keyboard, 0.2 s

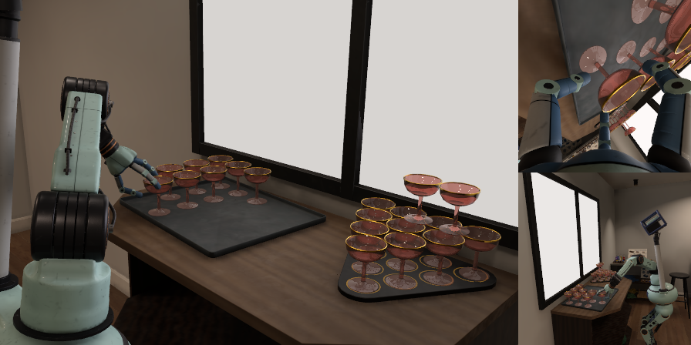R -334 489 1515, 62 77 17, 74 -64 19, 95, tips 0 -32 147, 58 34 147, -58 33 147. Base. Camera 581, 0 28 96, 100 -2 0

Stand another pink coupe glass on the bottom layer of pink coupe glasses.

> d7 f6 w2
